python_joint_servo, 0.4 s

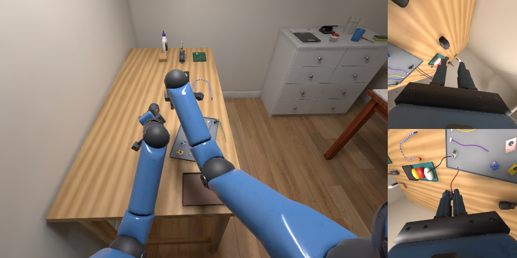R joints -16 50 75 -10 -93 -70, 760 -60 197, 53 -2 -84, -84 11 -53, 11. L joints -25 24 105 -31 -72 -38, 687 57 200, 89 13 -44, 33 49 81, 29. Torso joints 580. Camera 109 -15 707, 69 -13 -72, -18 -98 0
right.servo_j([-0.278, 0.867, 1.302, -0.169, -1.627, -1.230])
right.gripper.move(0.011)
left.servo_j([-0.431, 0.418, 1.835, -0.542, -1.265, -0.662])
left.gripper.move(0.029)
torso.move(0.580)

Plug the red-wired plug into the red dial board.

right.servo_j([-0.264, 1.094, 1.014, 0.095, -1.734, -0.433])
right.gripper.move(0.008)
left.servo_j([-0.389, 0.283, 1.764, -0.713, -0.611, 0.102])
